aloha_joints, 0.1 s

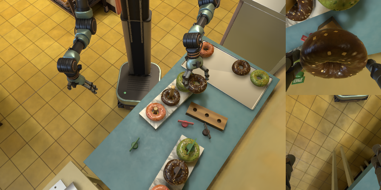R joints 16 -1 92 -2 -108 -90, 499 -228 184, 0 0 -100, 0 100 0, 126, tips 0 -75 146, 12 74 147, -12 74 147. L joints -21 37 126 9 -77 -41, 420 393 223, 48 25 -84, -46 89 1, 107, tips 0 64 145, 12 -60 147, -12 -60 147. Torso joints 901. Base. Camera 988 191 1190, -43 -7 -90, -10 99 -3
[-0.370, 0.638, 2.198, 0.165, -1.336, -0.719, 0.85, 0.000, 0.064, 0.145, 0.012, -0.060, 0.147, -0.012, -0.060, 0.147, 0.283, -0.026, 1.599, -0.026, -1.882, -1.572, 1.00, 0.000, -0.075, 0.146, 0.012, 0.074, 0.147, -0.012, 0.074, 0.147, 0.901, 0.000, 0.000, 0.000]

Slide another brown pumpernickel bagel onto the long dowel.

[-0.309, 0.388, 2.258, 0.068, -1.422, -0.984, 0.73, 0.000, 0.060, 0.146, 0.012, -0.058, 0.147, -0.012, -0.055, 0.147, 0.282, -0.025, 1.599, -0.025, -1.882, -1.571, 1.00, 0.000, -0.075, 0.146, 0.012, 0.074, 0.147, -0.012, 0.074, 0.147, 0.901, 0.000, 0.000, 0.000]
